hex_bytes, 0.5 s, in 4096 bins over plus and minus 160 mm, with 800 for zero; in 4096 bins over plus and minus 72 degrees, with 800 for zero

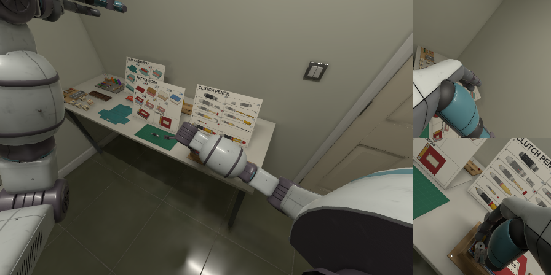R -69 667 567, 2 100 0, 21 -1 98, 14, tips 21 40 153, 34 76 154, 10 74 154. L -277 56 551, 59 30 75, 79 -4 -61, 119, tips 21 14 152, 30 -130 154, 6 -130 154. Base. Head -22 46. Camera 749, 0 72 69, 100 0 0

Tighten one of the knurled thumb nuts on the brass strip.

7F17FA7F7802800268DA78007F47FA7FF7FA7FF80180F7F9800800800800800800000800800800800800800800800800800800800800800
